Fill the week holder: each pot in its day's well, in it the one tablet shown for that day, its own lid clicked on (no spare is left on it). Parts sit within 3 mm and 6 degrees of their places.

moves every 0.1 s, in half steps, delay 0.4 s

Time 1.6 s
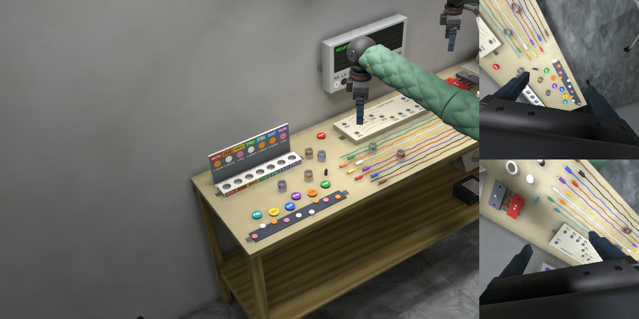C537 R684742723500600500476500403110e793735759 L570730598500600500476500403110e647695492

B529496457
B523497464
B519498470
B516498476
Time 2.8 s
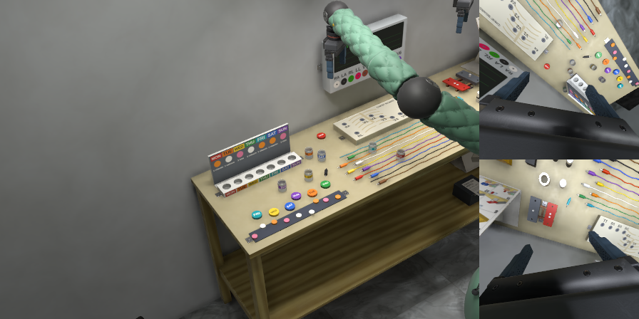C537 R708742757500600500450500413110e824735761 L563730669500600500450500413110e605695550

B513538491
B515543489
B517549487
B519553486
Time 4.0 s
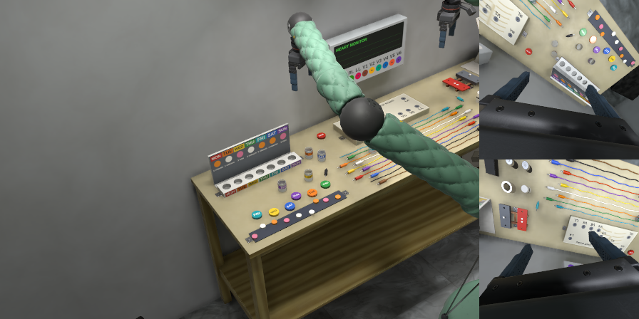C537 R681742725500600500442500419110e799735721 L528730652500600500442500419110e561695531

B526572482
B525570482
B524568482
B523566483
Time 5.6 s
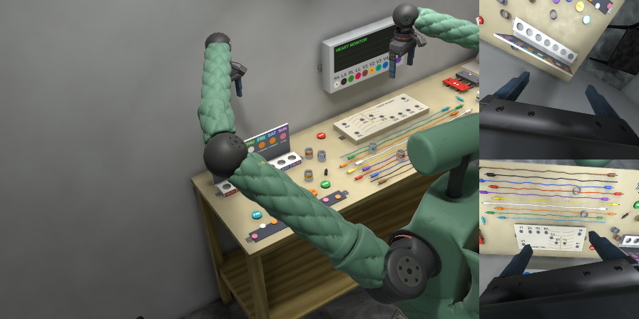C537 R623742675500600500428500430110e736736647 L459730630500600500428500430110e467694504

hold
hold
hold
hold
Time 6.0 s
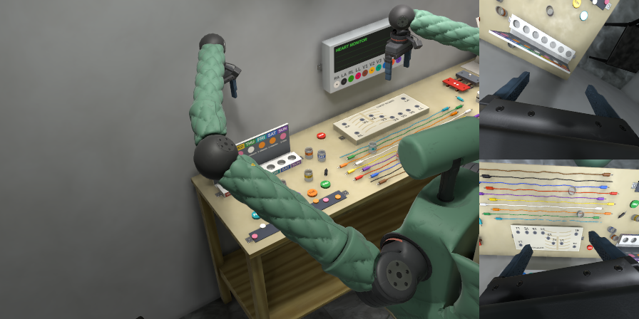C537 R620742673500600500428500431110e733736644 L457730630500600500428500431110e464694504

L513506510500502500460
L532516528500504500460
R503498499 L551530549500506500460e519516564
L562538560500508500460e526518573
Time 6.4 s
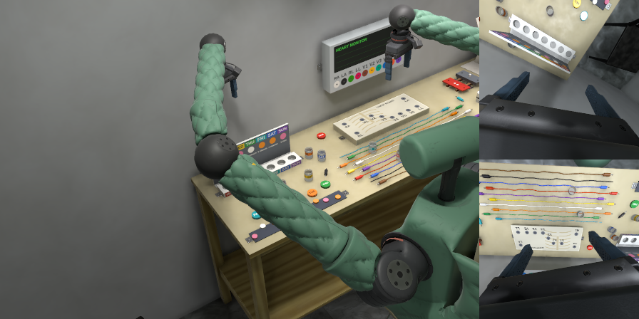C537 R620742673500600500428500431110e733735644 L457730629500600500428500431110e463695504

L572544568500512500471e530524581
L572544568502514501500e533528585
L570542567502514501500e534530585
L572544568500514500500e539534589
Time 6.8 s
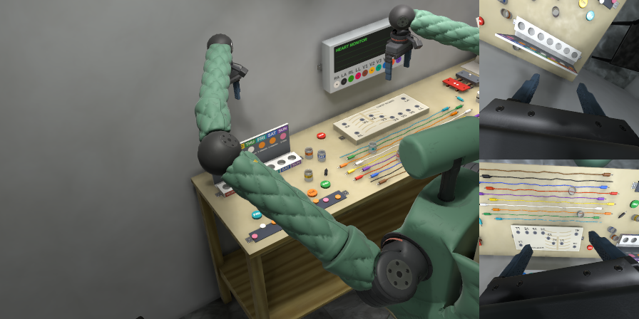C537 R621742673500600500428500431110e733735644 L466736639500600499425500434056e467696513

L572544568500514500500e541534590
L570544567501514498500e544538587
L567540564503512499500e546538583
L564538561502510501500e547540582
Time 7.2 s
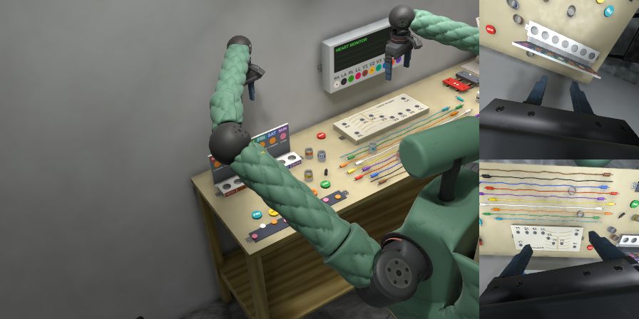C537 R621742673500600500428500431110e733735644 L479745652500600500419499441045e471699523

L553530550502508501500e544536572
L542524539500506500500e540532562
L528518527500504500500e532530550
L521510517e525524538
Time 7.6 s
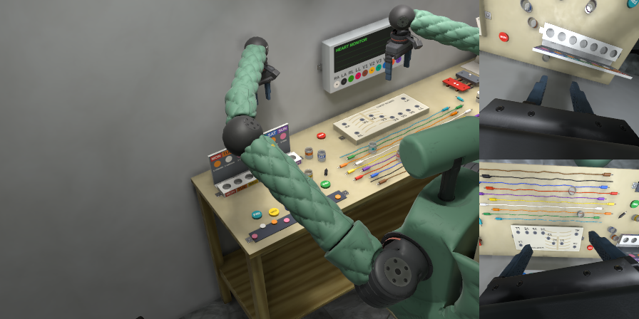C537 R621742673500600500428500431110e733735644 L493755667500600500414500449045e479704538

L512506507503502499500
L503502499
L497500497
hold
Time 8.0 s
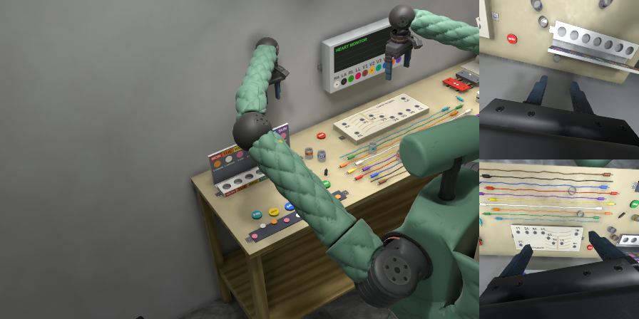C537 R621742673500600500428500431110e733735644 L501760675500600499412499452045e486708548

hold
L502498496
L502500496
L500508496
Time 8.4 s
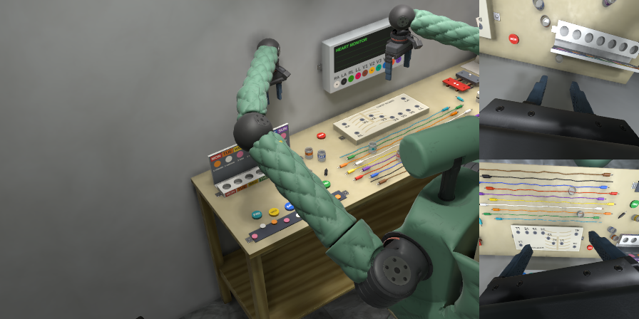C537 R621742673500600500428500431110e733735644 L502761676500600500412500453045e486709549

L500520496
L500538496
L499552497e500532522
L501570498e498536521
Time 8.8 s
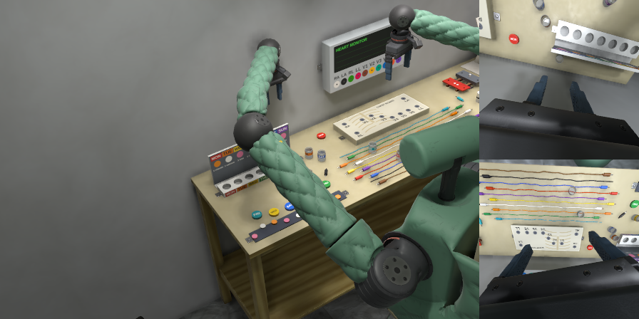C537 R621742673500600500428500431110e733735644 L502761676500600500412500453045e486709549

L502580496e493544523
L502590496e490550524
L499592497500500500500e492554525
L500594496e494554526
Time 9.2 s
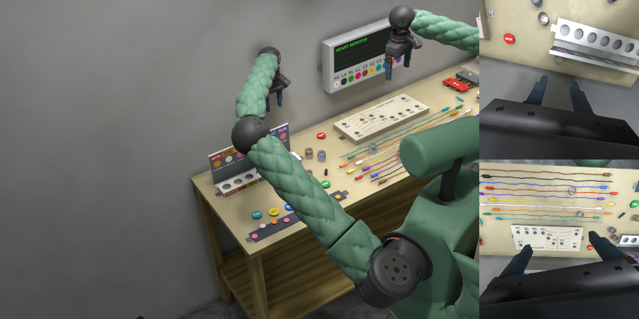C537 R621742673500600500428500431110e733735644 L502771676500600500412500452045e484712549

R497498497500500500460 L500592496e494556526
R486508492500502500460e487502512 L502590496e496556526
R469524487500502500460e479504520 L499584497e498554525
R447544483500504500460 L499570497
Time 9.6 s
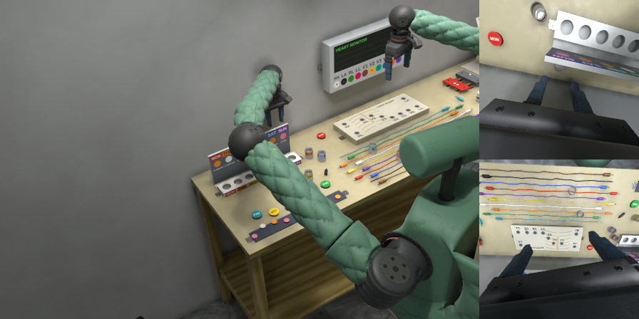C537 R621742673500600500428500431110e733735644 L502790676500600500412500453045e481719551

R428556479500506500473 L501550498
R419562476500506500500 L502526496
R418564473502508501500e449462520 L500512496500500500483
R419564476502508501500e444460520 L499500497
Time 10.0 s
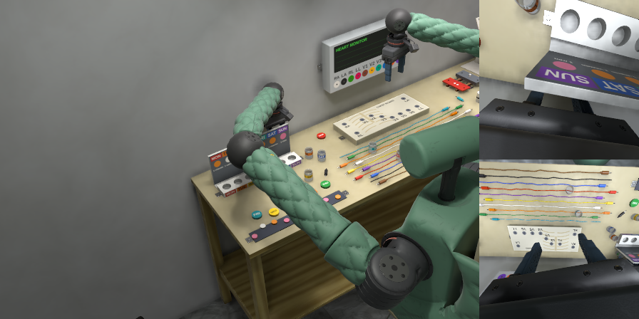C537 R614748672500600500427500432069e730735646 L502811676500600500412500453045e478729553

R419566476499508502500e439462523
R418564478499510502500e434464525
R419566476499510502500e425466526
R417564475502510501500e420468528 L501496498500500500495
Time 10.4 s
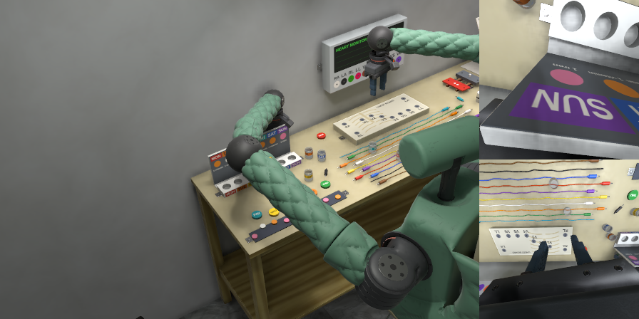C537 R598761667501600500423501436045e720727650 L502815676500600499412500453031e477732554

R419564476502510501500e415472528 L502494496
R417564475499510502500e409472528 L502480496
R419566476499510502500e405478526 L500464496
R418564478502508501500e401482526 L499434497
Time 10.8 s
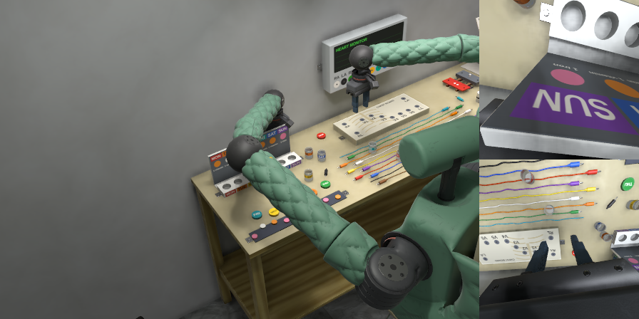C537 R583774663501600500419500441045e710721653 L502815676500600499412500453031e477732554

R421562476502508501500e400494528 L500412496
R427560479499508502500e409530538 L499394493
R435556480499506502500e423562546 L497390490
R444550484499504502500e433554537 L495390487
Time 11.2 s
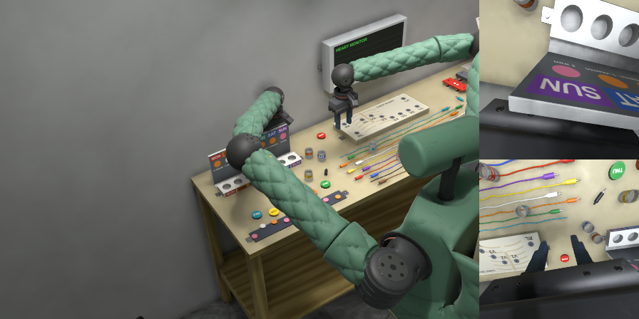C537 R566788658501600500415501447045e693714657 L502810676500600499412500453031e478730554

R455540488501504503500e441530523 L491396479
R468528489 L481408456
R482518491500502500500 L471430434e475472455
R491510494 L460460417e460480440
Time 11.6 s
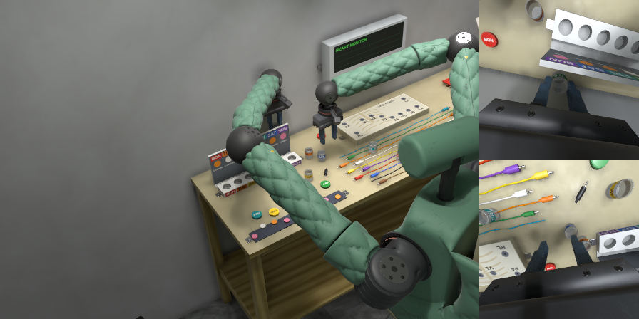C537 R551801654501600500413501451045e676718664 L502789675500600500412500453031e479721551

R497506497 L455484408e448490431
L455498404e444498430
L451500402e445498424
L456510407e449508429
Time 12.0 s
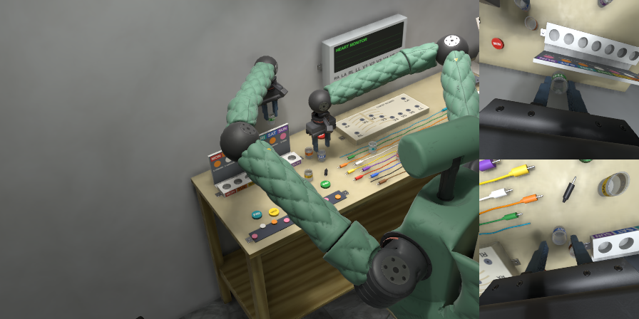C537 R545807653500600500412500453045e667721667 L497773665500600500412500453031e477711541

R501496498 L463528420e456516443
L476560447e466530471
L486588471e473544498
L496598490500500500500e480550518
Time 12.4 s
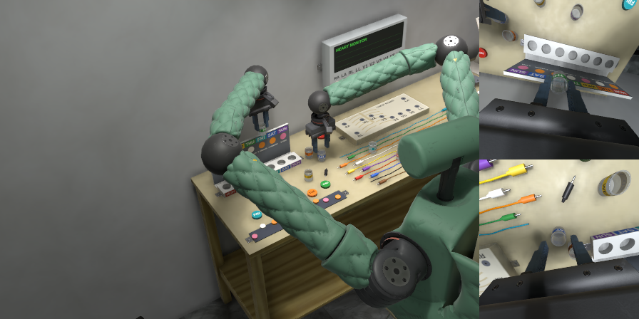C537 R545808653500600499412500453045e667722667 L487773646500600500412500453031e465707523

L498592495e485548522
L500572496e489542521
L500558494e492538520
L500538496
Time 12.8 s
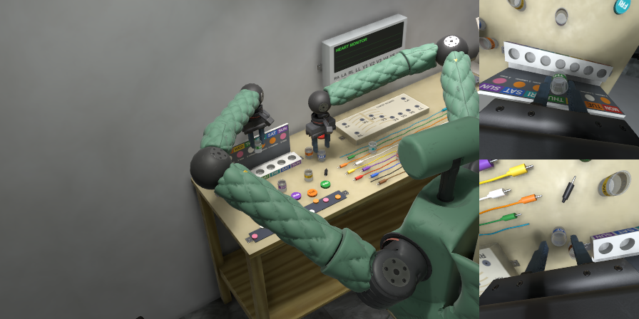C537 R545808653500600499412500453045e667722667 L483787636500600499412500453031e458710514

L499528497
R501498498 L501522498
L501516498
L502508496
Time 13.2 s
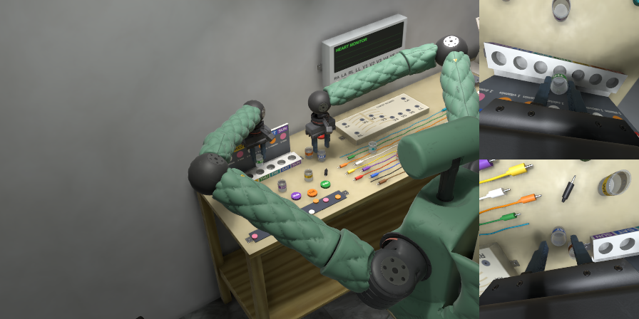C537 R545808653500600500412500453045e667722667 L483802636500600500412500453031e455717515

L500502496
hold
hold
hold
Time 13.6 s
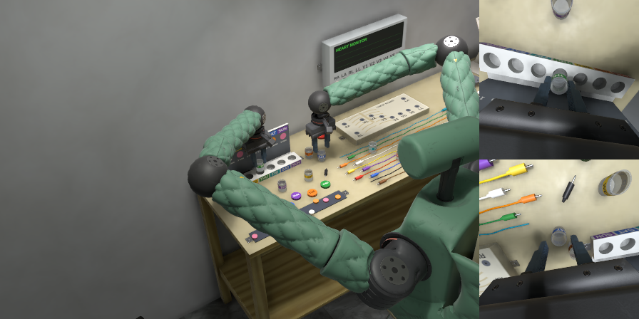C537 R545808653500600499412500453045e667722667 L483807636500600500412500453031e454720516

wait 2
R500494496 L500494496
hold
R500494496
R500496496
hold
R499500497
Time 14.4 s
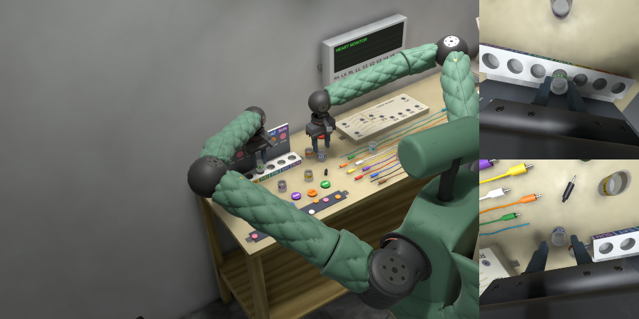C537 R545808653500600499412500453045e667722667 L483807636500600500412500453031e454720516

R501510498 L499502497
R503522499 L497510497
R503528499 L497522497
R501528498502500501483 L499532497e500524522
R499516497 L501526498
